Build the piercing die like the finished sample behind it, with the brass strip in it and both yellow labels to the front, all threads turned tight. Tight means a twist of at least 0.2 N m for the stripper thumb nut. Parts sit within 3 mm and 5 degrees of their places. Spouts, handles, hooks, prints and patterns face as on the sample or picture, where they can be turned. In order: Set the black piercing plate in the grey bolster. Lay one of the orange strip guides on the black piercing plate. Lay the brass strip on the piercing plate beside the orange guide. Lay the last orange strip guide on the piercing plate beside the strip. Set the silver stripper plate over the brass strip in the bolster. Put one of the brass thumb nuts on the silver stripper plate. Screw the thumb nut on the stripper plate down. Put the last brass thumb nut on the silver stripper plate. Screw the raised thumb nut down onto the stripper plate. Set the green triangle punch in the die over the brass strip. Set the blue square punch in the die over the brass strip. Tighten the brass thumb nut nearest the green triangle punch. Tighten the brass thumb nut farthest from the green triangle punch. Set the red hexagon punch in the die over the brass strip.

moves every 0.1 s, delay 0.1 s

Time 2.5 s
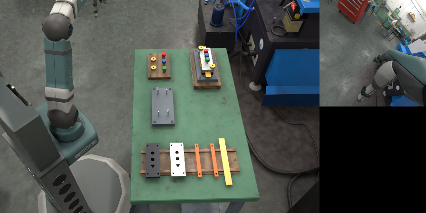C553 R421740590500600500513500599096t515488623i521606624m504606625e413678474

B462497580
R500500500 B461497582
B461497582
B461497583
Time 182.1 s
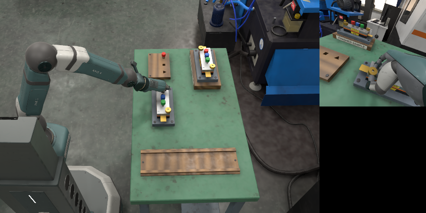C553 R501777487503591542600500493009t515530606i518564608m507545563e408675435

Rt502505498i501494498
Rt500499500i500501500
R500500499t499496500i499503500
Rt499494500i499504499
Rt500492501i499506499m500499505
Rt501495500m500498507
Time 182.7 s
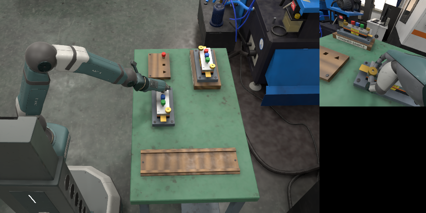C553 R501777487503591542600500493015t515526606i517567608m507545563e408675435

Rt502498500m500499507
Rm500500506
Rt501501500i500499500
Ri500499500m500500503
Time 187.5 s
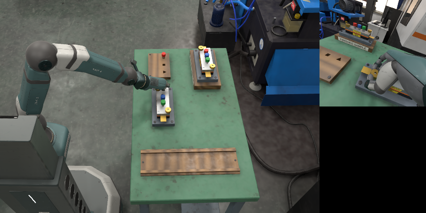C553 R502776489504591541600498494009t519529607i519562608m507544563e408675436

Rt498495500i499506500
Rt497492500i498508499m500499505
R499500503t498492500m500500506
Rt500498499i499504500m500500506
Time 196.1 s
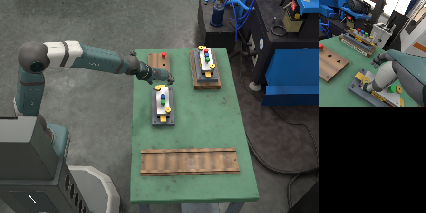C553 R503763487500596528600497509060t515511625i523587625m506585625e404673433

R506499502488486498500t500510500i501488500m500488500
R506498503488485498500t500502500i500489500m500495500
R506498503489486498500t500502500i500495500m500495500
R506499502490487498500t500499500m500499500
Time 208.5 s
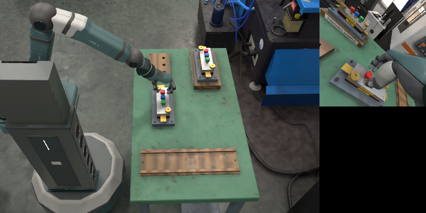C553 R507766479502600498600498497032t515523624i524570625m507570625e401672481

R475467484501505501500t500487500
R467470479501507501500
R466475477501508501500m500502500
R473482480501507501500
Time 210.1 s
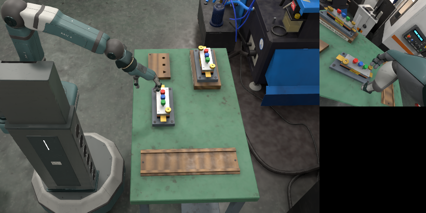C553 R489749467500600500599500483060t515509624i524584625m507584625e378669483

hold
hold
hold
hold
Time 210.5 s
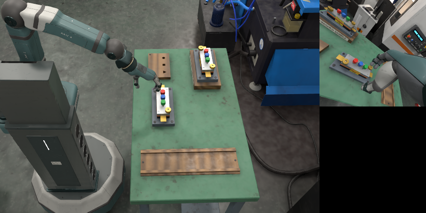C553 R489749467500600500599500483060t515509624i524584625m507584625e378669483

done
